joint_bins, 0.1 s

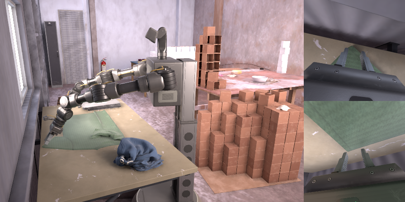R joints 76 22 -94 25 -41 3 91, 802 -387 833, 55 4 -84, -9 100 0, 41. L joints 79 -6 -112 27 -49 -16 -38, 788 122 833, 57 15 -81, 26 -97 0, 37. Torso joints 738. Base. Camera 331 1533 1467, -13 -95 -27, -99 14 0

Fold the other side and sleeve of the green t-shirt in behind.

128 129 127 130 129 128 130 95 127 128 128 127 129 128 128 87 128 128 128 128
